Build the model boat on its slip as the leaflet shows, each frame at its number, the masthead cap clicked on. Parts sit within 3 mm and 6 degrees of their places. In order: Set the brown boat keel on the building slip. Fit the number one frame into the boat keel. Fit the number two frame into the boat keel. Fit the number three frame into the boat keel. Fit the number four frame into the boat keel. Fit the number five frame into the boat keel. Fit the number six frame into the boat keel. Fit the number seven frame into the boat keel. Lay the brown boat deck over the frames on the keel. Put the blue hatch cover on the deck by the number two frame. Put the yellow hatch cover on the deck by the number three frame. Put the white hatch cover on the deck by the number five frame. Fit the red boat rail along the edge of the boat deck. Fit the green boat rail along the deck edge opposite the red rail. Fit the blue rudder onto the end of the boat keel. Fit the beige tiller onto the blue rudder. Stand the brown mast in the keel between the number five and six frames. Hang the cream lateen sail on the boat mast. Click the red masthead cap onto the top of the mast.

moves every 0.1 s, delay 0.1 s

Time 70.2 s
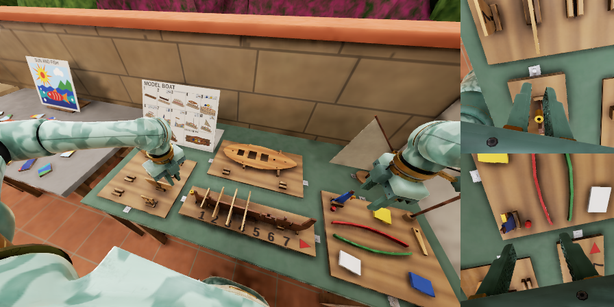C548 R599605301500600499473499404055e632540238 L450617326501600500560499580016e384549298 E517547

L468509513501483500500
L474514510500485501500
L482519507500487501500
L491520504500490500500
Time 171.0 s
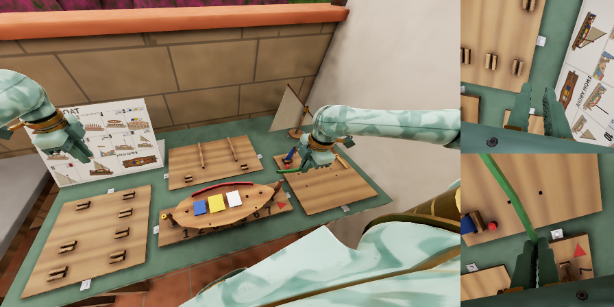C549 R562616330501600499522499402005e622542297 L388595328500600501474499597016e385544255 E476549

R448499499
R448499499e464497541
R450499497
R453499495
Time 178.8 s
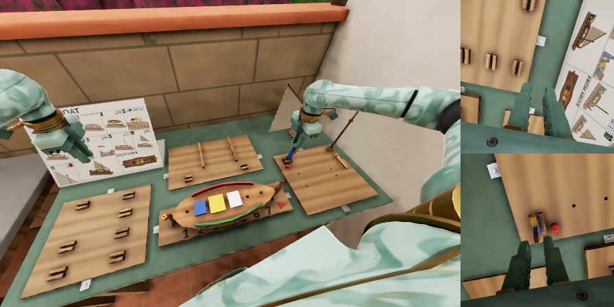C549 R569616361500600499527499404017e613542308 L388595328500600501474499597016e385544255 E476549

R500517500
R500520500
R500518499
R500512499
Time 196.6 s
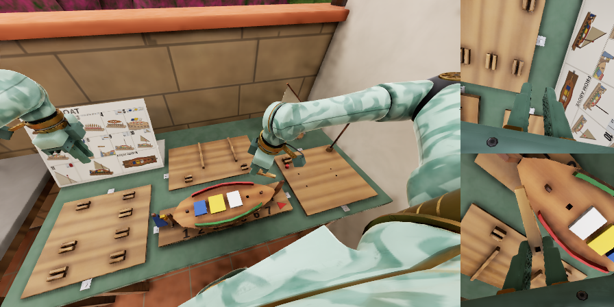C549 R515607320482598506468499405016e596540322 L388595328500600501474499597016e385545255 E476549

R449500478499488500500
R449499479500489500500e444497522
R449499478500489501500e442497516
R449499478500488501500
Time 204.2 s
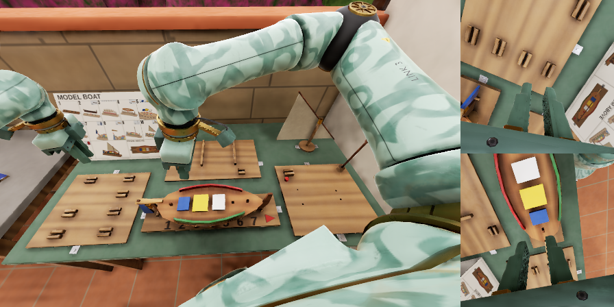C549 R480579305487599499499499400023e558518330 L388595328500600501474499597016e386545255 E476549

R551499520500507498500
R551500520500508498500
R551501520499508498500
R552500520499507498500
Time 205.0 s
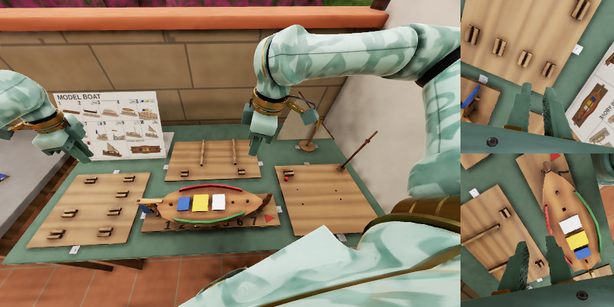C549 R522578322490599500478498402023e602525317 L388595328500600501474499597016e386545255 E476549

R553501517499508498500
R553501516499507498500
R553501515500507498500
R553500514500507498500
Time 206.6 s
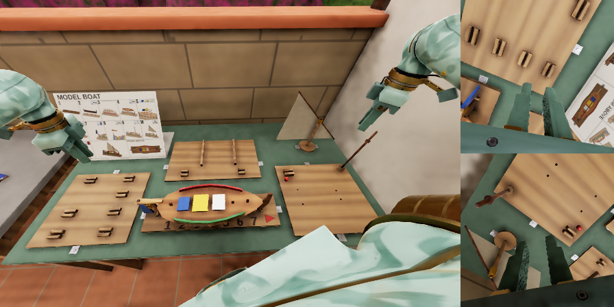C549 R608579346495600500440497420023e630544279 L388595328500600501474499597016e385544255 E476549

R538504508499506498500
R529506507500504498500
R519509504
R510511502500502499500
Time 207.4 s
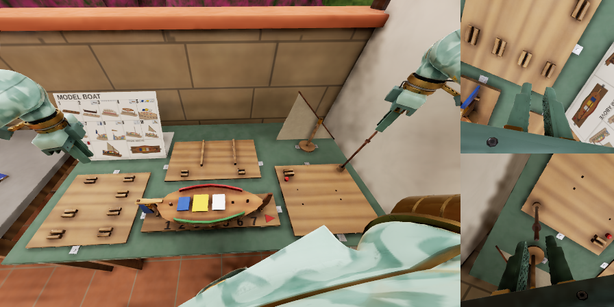C549 R624584349497600499434497425023e630544280 L388595328500600501474499597016e385545255 E476549

hold
R500509499e500507498 Le500500499
R500519499
R500524500501500500500
R500524499
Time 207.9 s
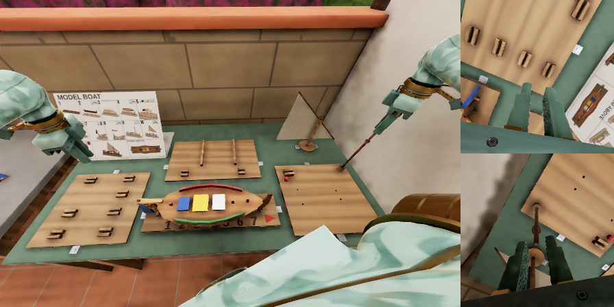C549 R624589349497600499434497425023e630547279 L388595328500600501474499597016e385545255 E476549

R500518499
R500510499
R500504500
hold
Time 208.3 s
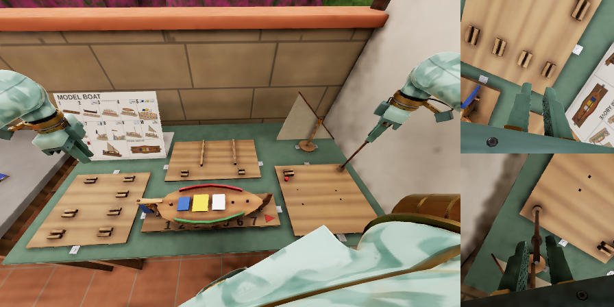C549 R624596349497600500434498425023e630548278 L388595328500600501474499597016e385545255 E476549

hold
R500499499500500500478
hold
hold
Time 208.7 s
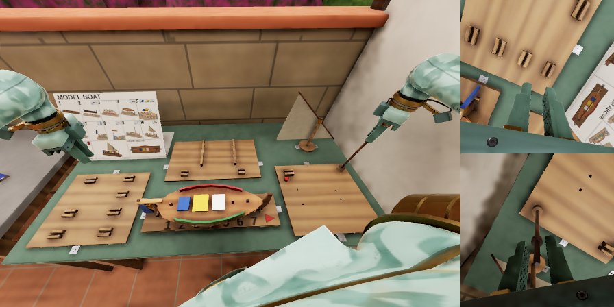C549 R624596349497600500434498425006e630548278 L388595328500600501474499597016e386545255 E476549

hold
R500498500
R500488500
R500478500500499500500
R499472499500498500500
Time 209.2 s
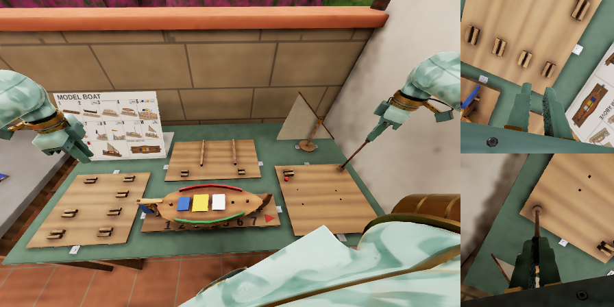C549 R624594349497600500434498425006e630547278 L388595328500600501474499597016e385545255 E476549

R498470499500497500500
R493471498500497500500
R488474497499496500500
R481477495499495499500
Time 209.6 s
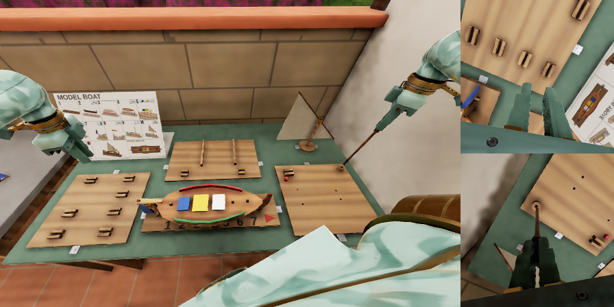C549 R622581349497600500437498422006e630544280 L388595328500600501474499597016e385545255 E476549

R474480493500495500500
R466483492500494500500e497498505
R461485491499493500500
R455487490499492500500
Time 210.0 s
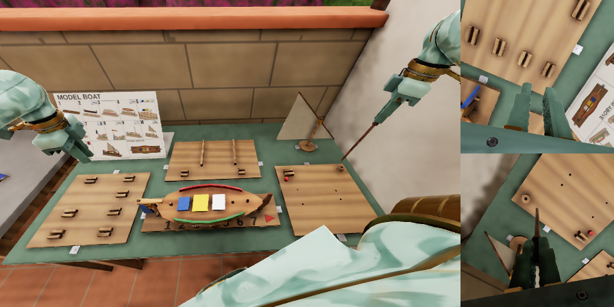C549 R610573346498600500444499417006e629542282 L388595328500600501474499597016e385545255 E476549

R451491488499492500500
R448493487500492500500
R448495487500492501500
R448497487499491501500
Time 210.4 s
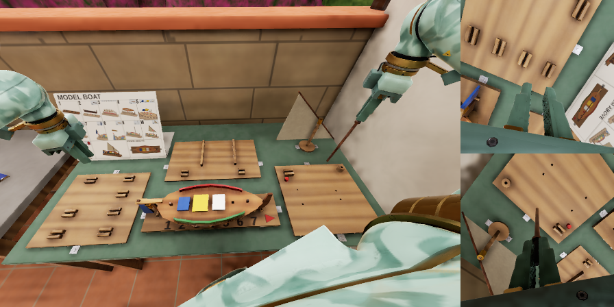C549 R590569341500600500454500411006e627539287 L388595328500600501474499597016e386545255 E476549

R447499488499491501500
R447499488500492500500
R448500487500492500500
R447500487500492501500
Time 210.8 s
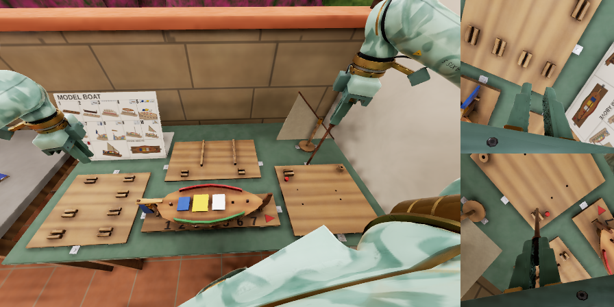C549 R568568336500600500465500406006e622535297 L388595328500600501474499597016e386545255 E476549

R447500487500492501500e477485529 Le500501500
R447500487500491501500
R448499486500491501500
R448500483500491501500
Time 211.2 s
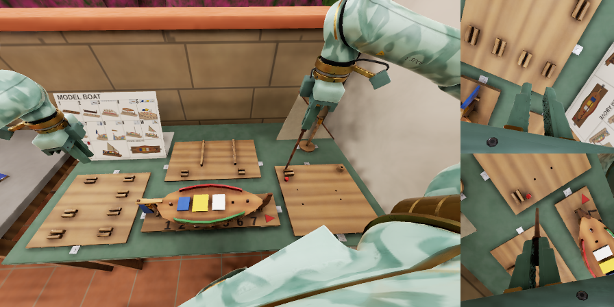C549 R547568331501600500477500403006e611529310 L388595328500600501474499597016e386545255 E476549

R450500481500492500500
R451500477500492500500
R453500473500492501500
R456500469500491501500
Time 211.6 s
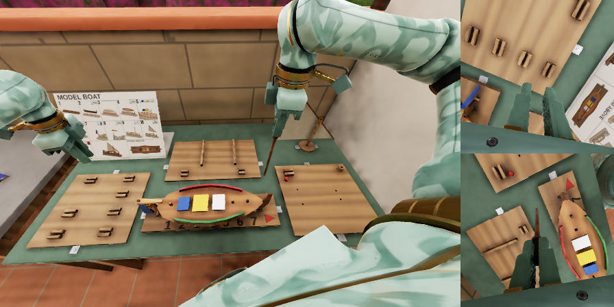C549 R526568323502600500488500401006e595523321 L388595328500600501474499597016e386545255 E476549

R460500468500492501500
R465501469500493501500
R470503472499493501500
R475506476499494500500
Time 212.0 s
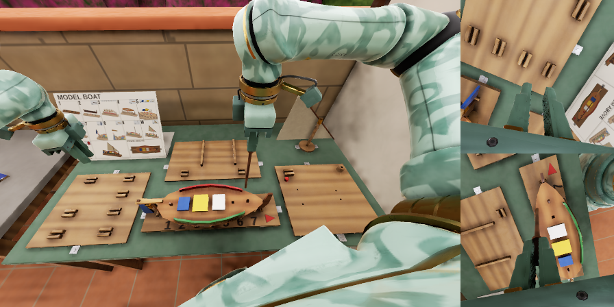C549 R512569312501600501498501400006e582520326 L388595328500600501474499597016e386545255 E476549

R481509482500496500500
R488511489500497501500
R494511494
R499507498
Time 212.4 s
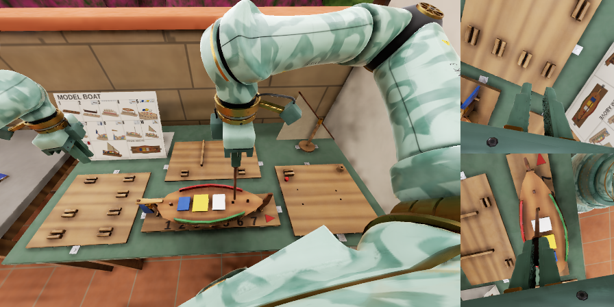C549 R504572304502600501505500400006e571519329 L388595328500600501474499597016e386545255 E476549

R500503499500499500500
hold
R500499500500500500500
hold
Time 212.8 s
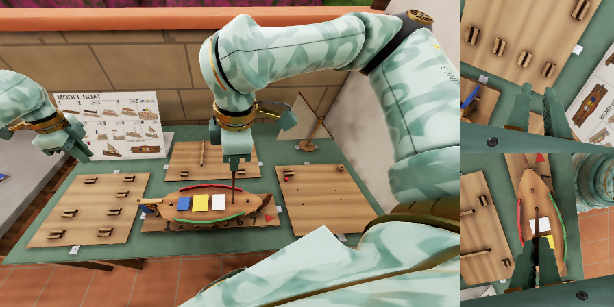C549 R504574303501600500506500400006e570521329 L388595328500600501474499597016e386545255 E476549

R500501500
R500503500
R500505500
R500505500
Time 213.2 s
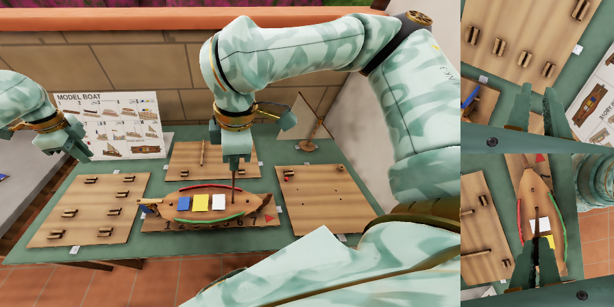C549 R504575304501600500506500400006e570521330 L388595328500600501474499597016e386545255 E476549

R500505500
R501505499
R501506499
R500506500
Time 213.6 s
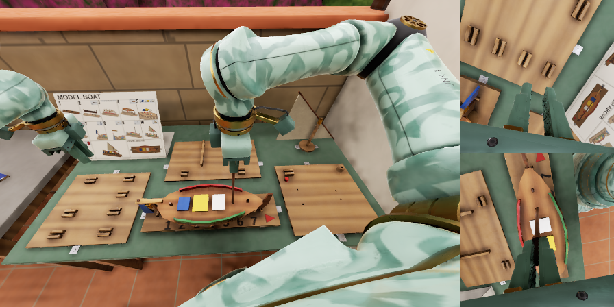C549 R504577304501600500506500400006e570523330 L388595328500600501474499597016e386545255 E476549

R500505500
R500505499
R501506499
R500506500
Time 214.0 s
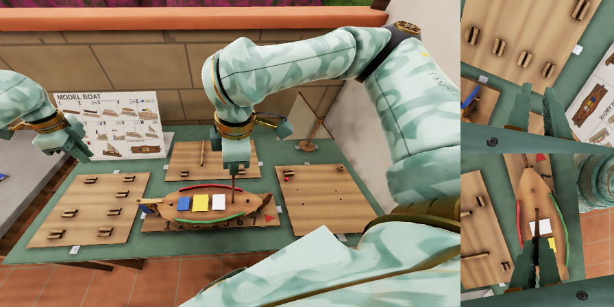C549 R504580304501600500506500400006e570524330 L388595328500600501474499597016e386545255 E476549

R500505500
R500505499
R500505499
R500505500
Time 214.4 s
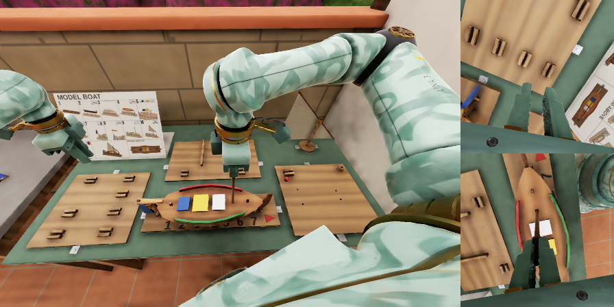C549 R504583304501600500506500400006e570527331 L388595328500600501474499597016e386545255 E476549

R501505500
R501503500
R500501499
R500500499
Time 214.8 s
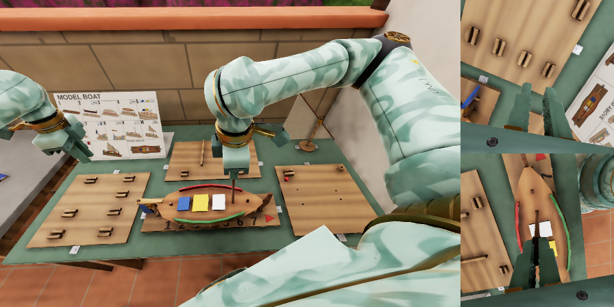C549 R504584304501600500506500400006e570528331 L388595328500600501474499597016e386545255 E476549

hold
hold
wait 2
R501500499
hold
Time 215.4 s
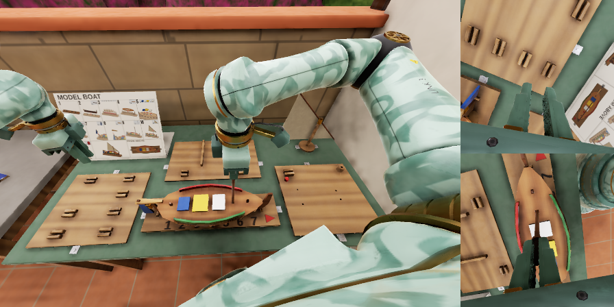C549 R504584304501600500506500400006e570528331 L388595328500600501474499597016e386545255 E476549

hold
hold
R500500499500500500524
hold
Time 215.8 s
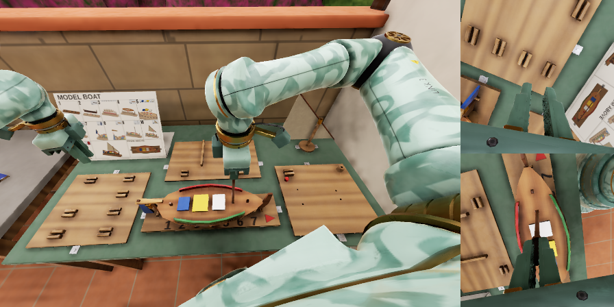C549 R504584304501600500506500400006e570528331 L388595328500600501474499597016e386545255 E476549

hold
hold
R500493500
R500482500
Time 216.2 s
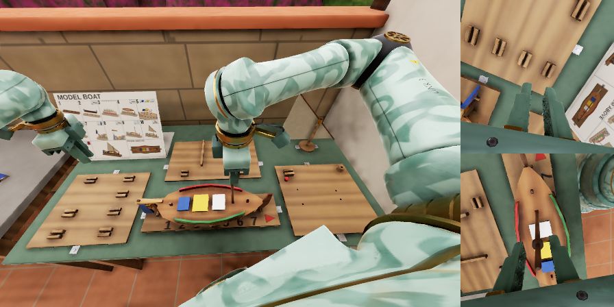C549 R504584304501600500506500400030e570528331 L388595328500600501474499597016e386545255 E476549

R501474500
R502471501
R506476507500500500508
R512486515
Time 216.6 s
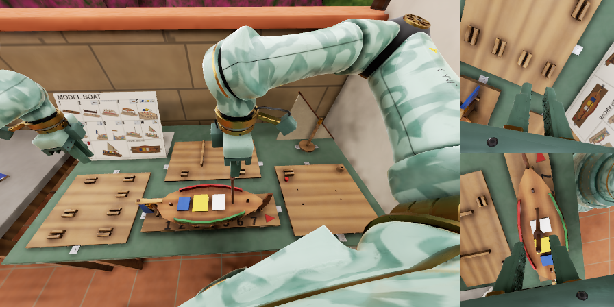C549 R504574304501600500506500400030e573520329 L388595328500600501474499597016e386545255 E476549

R521494524500500499500
R531498531
R538500534
R541500535
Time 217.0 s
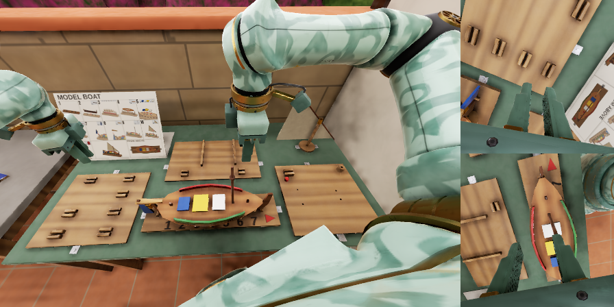C549 R514571315501600500506500400038e587523325 L388595328500600501474499597016e386545255 E476549

R542500535500500499500
R542500535
R542500535
R542500535500501499500
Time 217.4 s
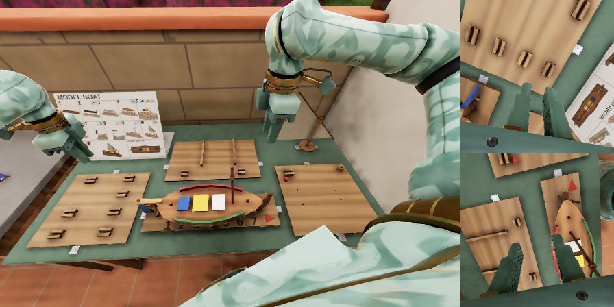C549 R529571328501600499506499400038e599527319 L388595328500600501474499597016e386545255 E476549

R542500535
R542500535500500498500
R542500535
R542500535
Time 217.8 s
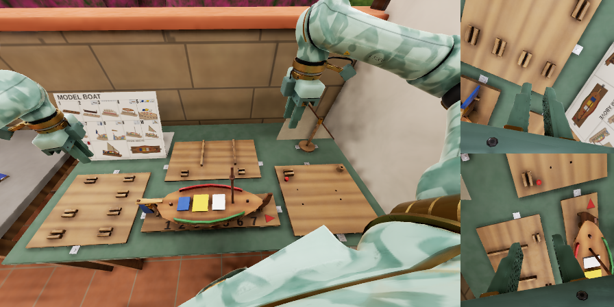C549 R549571344502600498506498400038e610532311 L388595328500600501474499597016e386545255 E476549

R542500536
R542500535
R541501535
R542503536501500498500
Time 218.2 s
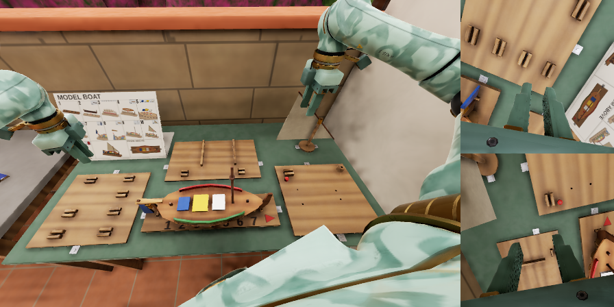C549 R566571359502600498506498400038e612534309 L388595328500600501474499597016e386545255 E476549

R541506535
R540508534
R537511531
R534513528
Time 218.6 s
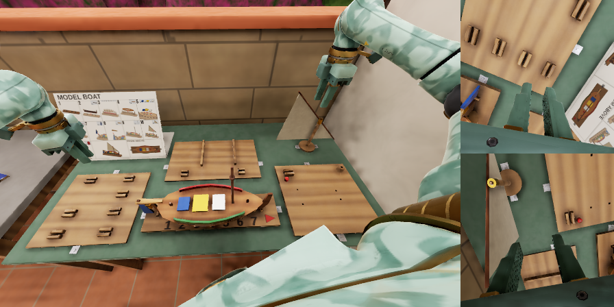C549 R581574372503600498506497400038e610535311 L388595328500600501474499597016e386545255 E476549

R530516525500500498500
R525519522
R521522519
R518525515
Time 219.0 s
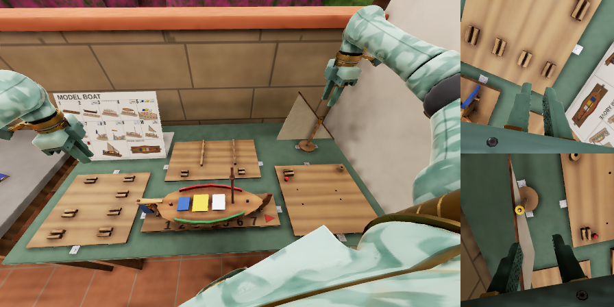C549 R595581384504600497506496400038e605538316 L388595328500600501474499597016e386545255 E476549

R513529512
R508531508
R504528505
R502523502
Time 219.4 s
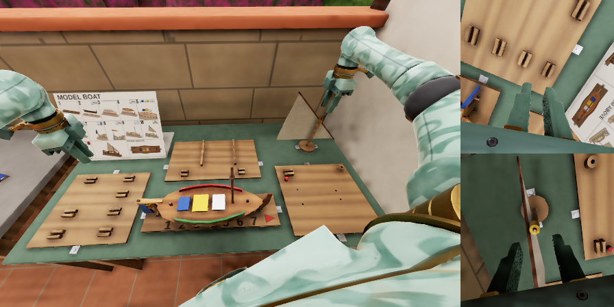C549 R600593388504600497506497400038e602542318 L388595328500600501474499597016e386545255 E476549

R501515501
R500507500
hold
hold
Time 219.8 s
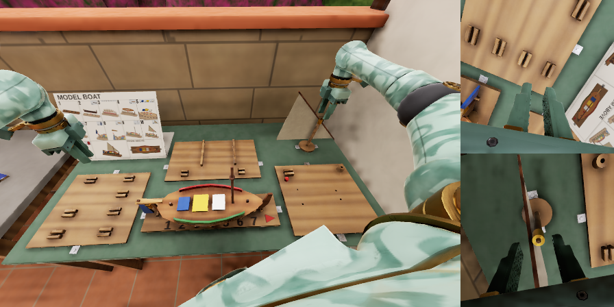C549 R600599389504600497506497400038e602544318 L388595328500600501474499597016e386545255 E476549

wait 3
R500499500
hold
hold
R500499499
hold
R500501499
R500509500500501499500
R500517500
